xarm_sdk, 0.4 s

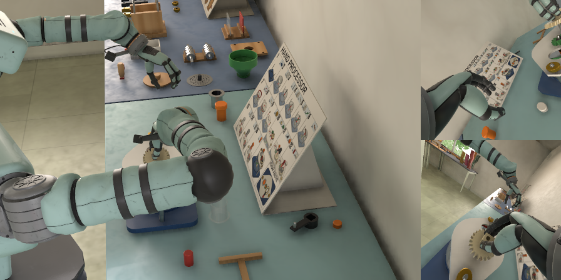R 434 20 187, -14 28 -95, 46 87 19, 13, tips 13 26 105, 19 51 105, 6 51 105. L 604 265 206, 14 -21 -97, -55 79 -26, 38, tips 13 -14 104, 20 -64 105, 5 -65 105. Base. Camera -145 -1189 1082, 43 72 -55, 84 -54 -4
right.set_servo_cartesian([434.2, 19.8, 187.4, 168.7, -14.7, 155.2])
right.set_gripper_position(136)
right.move_thumb(13.2, 26.0, 104.6)
right.move_index(19.2, 51.4, 105.2)
right.move_middle(5.7, 51.5, 105.1)
left.set_servo_cartesian([604.2, 265.1, 205.8, -165.1, -0.2, -145.0])
left.set_gripper_position(401)
left.move_thumb(13.2, -13.9, 104.4)
left.move_index(20.3, -64.4, 105.3)
left.move_middle(5.5, -64.7, 105.5)
base.move(0.0, 0.0, 0.0)

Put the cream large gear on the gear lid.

right.set_servo_cartesian([437.0, 23.1, 183.5, 174.8, -14.8, 153.7])
right.set_gripper_position(0)
right.move_thumb(15.8, 44.2, 98.4)
right.move_index(18.1, 42.4, 102.1)
right.move_middle(5.4, 44.0, 102.6)
left.set_servo_cartesian([604.1, 264.9, 205.9, -165.1, -0.2, -145.0])
left.set_gripper_position(400)
left.move_thumb(13.9, -13.9, 104.4)
left.move_index(20.3, -64.2, 105.3)
base.move(0.0, -0.1, 0.0)
